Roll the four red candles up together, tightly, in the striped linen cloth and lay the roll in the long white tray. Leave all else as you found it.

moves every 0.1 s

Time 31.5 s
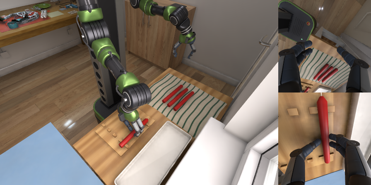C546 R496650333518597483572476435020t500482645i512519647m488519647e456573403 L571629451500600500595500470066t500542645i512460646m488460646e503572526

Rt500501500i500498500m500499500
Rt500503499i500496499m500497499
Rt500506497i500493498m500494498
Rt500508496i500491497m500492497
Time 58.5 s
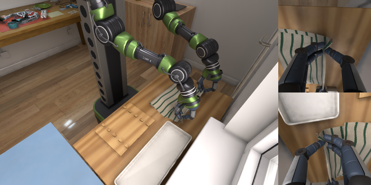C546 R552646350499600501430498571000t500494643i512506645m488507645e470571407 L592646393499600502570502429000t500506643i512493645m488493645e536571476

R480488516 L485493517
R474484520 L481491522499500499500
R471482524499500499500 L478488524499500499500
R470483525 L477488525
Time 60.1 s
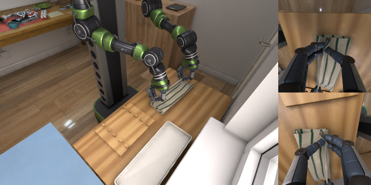C546 R523647377491599510431487571000t500493644i512507645m488507645e441576425 L569647418491599510569513429000t500507643i512493645m488493645e522576500

Rt500490502i500509502m500508501 Lt500510502i500491501m500492501
Rt500490502m500509502
R500500501m500506501 Lt500506502i500494501m500495501
Ri500503500
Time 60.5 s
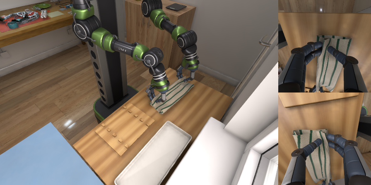C546 R523648377490599510431486571015t500483646i512515647m488516647e441576425 L569648418490599510569514429015t500517645i512485646m488485646e522576500

Rm500501500
R499500502i500501500 L498500501m500499500
R494502506499500499500 L494502506499500499500
R488504512497500497500 L488504512497500497500
R482505517496500495500 L482505517496500496500
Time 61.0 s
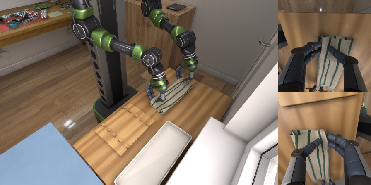C546 R522649379492599509431488571016t500483646i512516647m488516647e439576426 L567648419491599509569512429016t500517646i512484646m488484646e520576503

R479505519495500494500 L479505520494500494500
R479504519494500494500 L479505520494500494500
R481503518494500494500t500496500i500504500m500504500 L481503518494500494500t500504500i500496500m500496500
R487497513t500487500i500512500m500512500 L487497512496500496500t500513500i500487500m500488500
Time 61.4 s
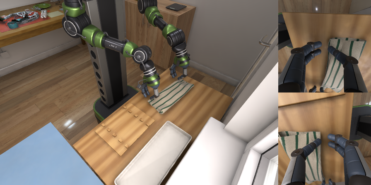C546 R515650386498600502430497572017t500482646i512517647m488517647e427575431 L561650426498600502570503429017t500518646i512484647m488484646e515575514

R493490507t500480500i500520500m500520500 L493491506t500520500i500480500m500480500
R499484503t500475500i500526500m500526500 L497486502t500525500i500474500m500474500
R502482501t500473500i500528500m500528500 L499483498t500527500i500472500m500472500
R507483500t500476500i500525500m500525500 L499483495t500524500i500475500m500475500
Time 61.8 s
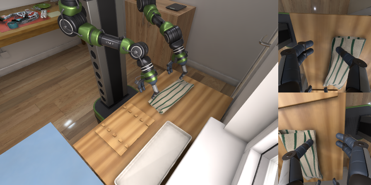C546 R514646387500600500430500572068t500457646i512542647m488542647e423574432 L559646427500600500570500429069t500543646i512458647m488458647e514575518

R511484500 L499484492t500516499
R515487499t500492499i500508499 L500487488
R517491499 L501489485
R519494498 L502492483
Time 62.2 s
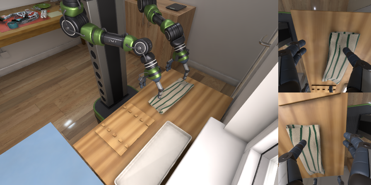C546 R519641387500600500430500572099t500441646i512558647m488558647e427574430 L559641423500600500570500429100t500559645i512442647m488442647e515575516

R519495498 L502494483
R519495498 L502495482
R519495498 L502495482
R519496498500500499500 L502497482499500500500
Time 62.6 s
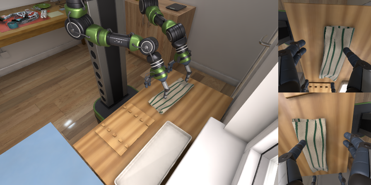C546 R526640386500600500430500572100t500441645i512558646m488558647e433575428 L560640417500600500570500429100t500559645i512442647m488442647e518576510

R519498497 L502498482
R520499497501500498500 L503500482498500501500
R519502497502500498500 L503502483498500502500
R519503497502500497500 L503503483497500502500
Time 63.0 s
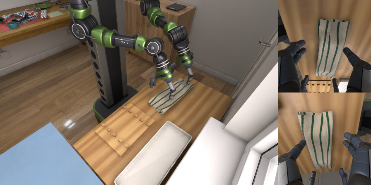C546 R533640384501600501430500572100t500441645i512558646m488558647e439576426 L560640411499600499570500429100t500559645i512442647m488442647e520576505

R518505497502500498500 L503505484498500502500
R516505497502500498500 L503504486498500502500
R513504497502500498500 L503504489498500502500
L502502493
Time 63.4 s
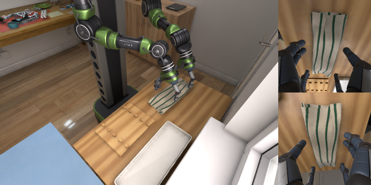C546 R538642383504600504430500572100t500441645i512558646m488558647e444576424 L561641405496600496570500429100t500559645i512442647m488442647e521576500

R503501499 L500501497
hold
hold
hold
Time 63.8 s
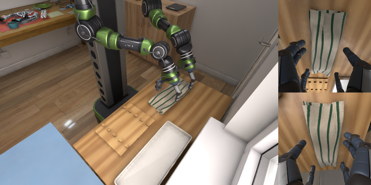C546 R539642382504600504430500572100t500441645i512558646m488558647e444576423 L561642404495600496570500429100t500559645i512442647m488442647e521576500

hold
R496499491496500498500 L511499502498500496500
R492498481492500495500 L522499504496500492500
R488498474489500493500 L531499507495499489500
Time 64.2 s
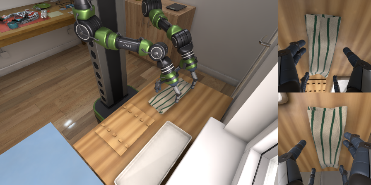C546 R538642378507600499430506571100t500441645i512558646m488558647e443576424 L566642405500600493570495429100t500559645i512442647m488442647e521576500

R486499472487500492500 L534499508494499488500
R487503474488500492500 L531503508493499487500
R488509479489500493500 L527507508493499488500
R491513486492500494500 L518512507494500490500
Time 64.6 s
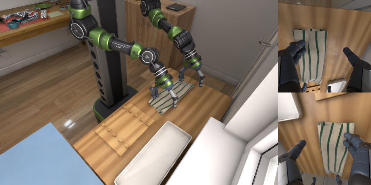C546 R534643370516598485431522570100t500441645i512558646m488558647e437576427 L577643407514598485569479431101t500559645i512442647m488442647e520576503

R493515492494500496500 L511515506495500493500
R496513497496500497500 L504514504
R496510499498500498500 L501511504498500497500
R497506502 L498507504
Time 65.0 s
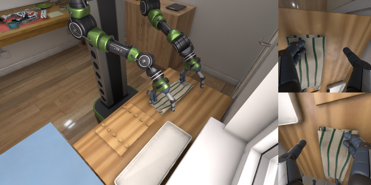C546 R532648368519596481432527568100t500441645i512558646m488558647e435576428 L579648408519596481568473431101t500559645i512442647m488442647e519576505

R496503503 L496503505
R495501505 L493501507
R493500506 L492500509
R492500507 L490500510
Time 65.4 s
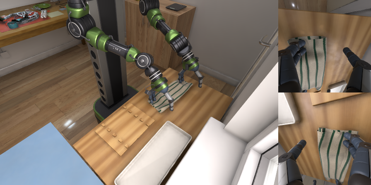C546 R531648369519596481432527569100t500441645i512558646m488558647e434576429 L577648410520596481568473432100t500559645i512442647m488442647e518576507

R491501508 L489501510
R491501508m500500499 L488501511
R490502509 L488501511
R490501509m500501499 L488501512i500499499m500499499
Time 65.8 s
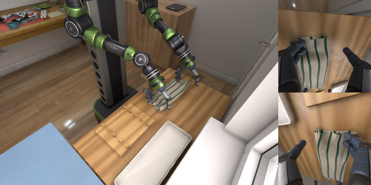C546 R528649372519596481432527569099t500441645i512557646m488557646e431575430 L574648414520596481568473432100t500559645i512443647m488443647e516576511

R490501509 L488502511
R490501509i500502500 L489502511
R491500509m500501500 L489501511i500497500m500498500
R491500509 L488501511i500496500m500497500
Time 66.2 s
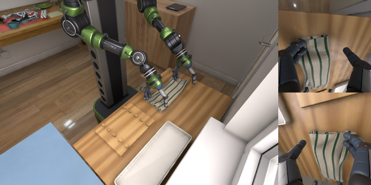C546 R525649375519596481432527569099t500441645i512557646m488558646e427574431 L570649417519596481568473431099t500559645i512444646m488443646e515575515

R491499509i500503500m500501501 L488500511
R492494509502500502500 L488495509502500503500i500496500
R496487510505500506500m500500501 L488489505505500506500i500496500
R508482510509500509500i500501500 L490483493508500510500
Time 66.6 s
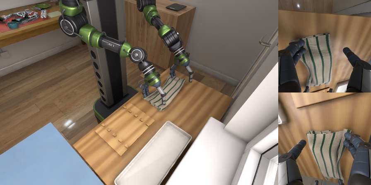C546 R523646379515598484432522570101t500441645i512559647m488559647e425574432 L566647420516598485569478431102t500559645i512440647m488441646e514575519

R521481509512500510500i500499500m500499500 L492481480509500512500i500501500m500501500
R532486508512499508500 L493485469508501513500
R536492508512499506500 L493491464506501512500
R534496508510499504500 L493496466504501510500
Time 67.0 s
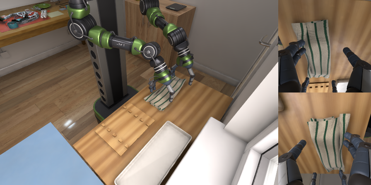C546 R533642381507600499430506571100t500441645i512558647m488558647e436576427 L563642410502600494570495429101t500559645i512441646m488442646e518576508

R529496507508500503500 L494497471502500508500
R518497505 L495498482501500505500
R508498503502500501500 L497498492
R502499502
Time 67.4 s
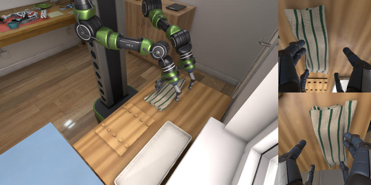C546 R539642383504600504430500571100t500441645i512558647m488558647e444576424 L561642404496600496570500429101t500559645i512441646m488442646e521576500

hold
hold
hold
R497505503501494501500 L494504507500496500500
R494511506501489501500t500501500i500499500 L488508513501491501500t500499500i500501500
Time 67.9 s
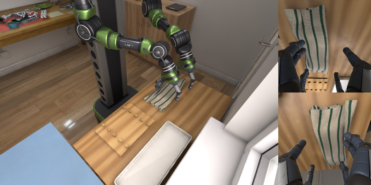C546 R539642383504600505429500570100t500441645i512558647m488558647e444576424 L561642404496600496571500430101t500559645i512441646m488442646e521576500

R492517507502488502500 L483513516502488502500
R493519506502490503500 L484516515502489503500
R496518504502494503500 L489520511502493503500
R498516502502497503500t500502500i500497500m500498500 L494520506502496504500t500499500i500501500m500501500
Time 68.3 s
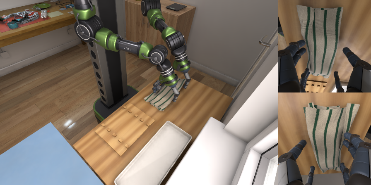C546 R537648385500600507421496561099t500441645i512558646m488558647e444576424 L556648410493600497579504439100t500559645i512442646m488442646e520576503

R499511501t500505501 L498514502t500495501i500504501m500504501
R500505500501500501500t500504500i500496500m500498500 L500507500t500496500i500504500m500504500
Rt500502500i500498500m500499500 L500502500501500500500t500497500i500502500
Rt500505500i500495500m500496500 Lt500494500i500505500m500505500
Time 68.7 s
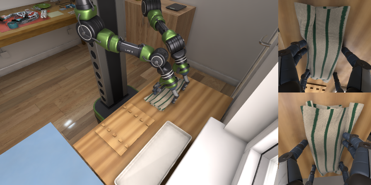C546 R537651385498600509420493560092t500446646i512554646m488556647e446576423 L556651410491600499580506440092t500555645i512445647m488446647e521576502

Rt500503500m500496500 Lt500499500i500501500m500501500
R500500500t500505500i500494500m500496500 L500499500500500501500t500496500i500504500m500504500
R500500500500500501500m500496500 Lt500497500i500503500
R500500500500500500500t500505500i500495500m500496500 Lt500495500i500505500m500505500
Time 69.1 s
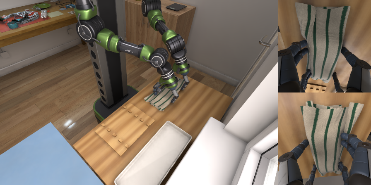C546 R537651385498600509420493560084t500449645i512549646m488552647e446576423 L556651410490600499580507440085t500551646i512449647m488449646e521576501

R498501501498500497500m500496500 L498501501498500497500t500496500i500505500m500505500
R497502503496500494500t500505500i500494500m500495500 L497502502496500494500t500495500i500505500m500505500
R495502504496500494500t500505500m500495500 L495503504496500493500t500495500i500505500m500505500
R495502504497500495500t500501500 L495502504497500495500t500499500i500505500m500506500
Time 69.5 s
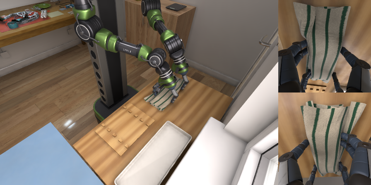C546 R537652385503600506420499560082t500450645i512549646m488549647e443576424 L555652410495600496580501440082t500549645i512450646m488451646e520576504

R496502503t500501500i500499500m500495500 L496502503i500505500
R497501503t500501500m500491500 L496502503t500499500i500509500m500501500
R496501503t500504500i500497500m500498500 L496501503t500496500i500502500m500502500
R496501503t500509500i500494500m500495500 L496501504t500491500i500505500m500506500
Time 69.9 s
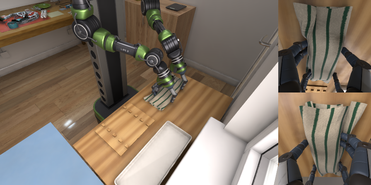C546 R536652386505600504420501560082t500448645i512548646m488547647e441576425 L554652411497600495580499440083t500552645i512453646m488452646e520576506

Rt500514500i500491500m500492500 Lt500486500i500508500m500509500
Rt500515500i500490500m500491500 Lt500485500i500509500m500510500
R498500501 Li500510500
Rm500490500 Lm500510500
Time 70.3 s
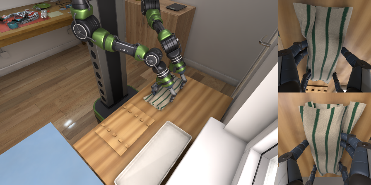C546 R535652387505600504420502560081t500449645i512547646m488547646e440576425 L554652412498600494580499440082t500551645i512452646m488452646e519576506

hold
hold
L499500501500500500500
Rt500513500i500490500m500490500 Lt500487499i500510500m500510500
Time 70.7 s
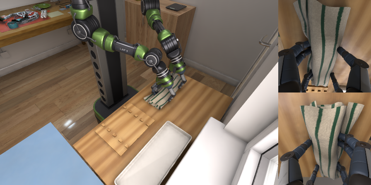C546 R535652387505600504420501560063t500460645i512540646m488540646e440576425 L554652412497600495580499440064t500540645i512459646m488460646e519576506

Rt500511499i500489499m500490499 Lt500489498i500510499m500511499
Lt500490499
Rt500509499i500491499m500491499 Lt500491499m500509499
Rt500508499i500492499m500493499 Lt500492500i500507500m500508500
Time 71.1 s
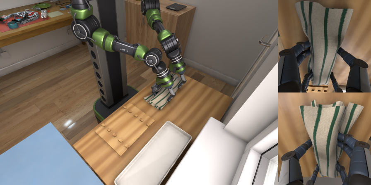C546 R535652387505600504420501560061t500461645i512539646m488539646e440576425 L554652412497600494580499440062t500539645i512461646m488461646e519576506

Rt500506500i500493500m500494500 Lt500493500i500506500m500507500
Lt500494500m500506500
Rt500504500i500496500m500497500 Lt500496500i500504500m500504500
R500499501500500501500t500499500i500501500m500501500 L500499500500500501500t500502500i500499500m500499500
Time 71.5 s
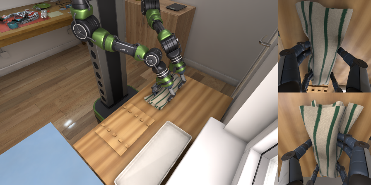C546 R535652387505600504420501560062t500460645i512539647m488539647e440576425 L554652412497600494580499440062t500540645i512461647m488461647e519576506

Rt500495500i500505500m500505500 Lt500506500i500495500m500495500
R500498500500500502500t500497500i500504500m500503500 L500498500t500504500i500497500m500497500
R499492499t500494500i500506500m500506500 L500492502t500506500i500494500m500494500
R498484497t500497500i500503500m500503500 L502484504501501500500t500503500i500497500m500497500
